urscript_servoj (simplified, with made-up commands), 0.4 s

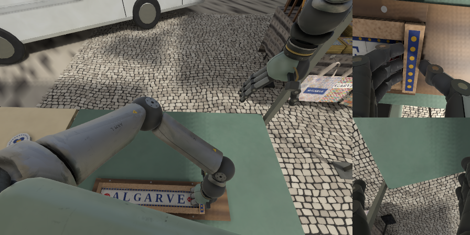R joints 132 28 -124 101 -72 34 68, 532 -176 453, 0 0 -100, 0 100 0, 126, tips 0 -75 145, 23 74 147, 0 74 147, -23 74 147. L joints 65 -6 -118 93 -69 -25 -68, 283 -60 31, -1 4 -100, 21 -98 -4, 19, tips 0 19 145, 23 -18 146, 0 -18 146, -23 -18 147. Torso joints 911. Base. Head 14 53. Camera 128 16 809, 58 15 -80, 24 -97 0
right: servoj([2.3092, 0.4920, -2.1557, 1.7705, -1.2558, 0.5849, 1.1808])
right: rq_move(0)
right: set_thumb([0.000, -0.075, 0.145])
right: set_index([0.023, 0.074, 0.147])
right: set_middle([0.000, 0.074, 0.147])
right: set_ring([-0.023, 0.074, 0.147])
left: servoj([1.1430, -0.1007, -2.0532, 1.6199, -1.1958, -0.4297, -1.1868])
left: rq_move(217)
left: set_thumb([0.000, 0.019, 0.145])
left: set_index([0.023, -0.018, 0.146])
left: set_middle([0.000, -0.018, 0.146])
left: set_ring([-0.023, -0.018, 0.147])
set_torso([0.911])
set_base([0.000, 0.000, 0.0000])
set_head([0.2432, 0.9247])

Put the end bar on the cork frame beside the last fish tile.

left: rq_move(210)
left: set_thumb([0.000, 0.021, 0.145])
left: set_index([0.023, -0.019, 0.146])
left: set_middle([0.000, -0.019, 0.146])
left: set_ring([-0.023, -0.019, 0.147])
set_base([0.000, 0.000, 0.0002])
set_head([0.2412, 0.9249])
